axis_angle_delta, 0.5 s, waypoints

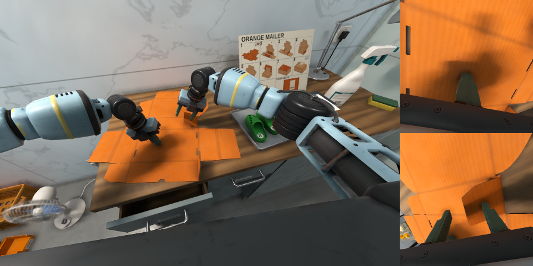R 644 -4 59, 13 40 -91, -12 -90 -41, 60. L 537 122 17, -2 -32 -95, -8 -94 32, 0. Base. Head -8 50. Camera 177 -10 483, 64 -9 -77, -14 -99 0

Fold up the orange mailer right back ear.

right position: -1.1 -1.0 3.7; rotation: -0.19 -0.13 0.97 12.5; gripper: 0.0
left position: 0.0 -0.1 0.4; gripper: 4.0
base: 0.0 0.0 0.0
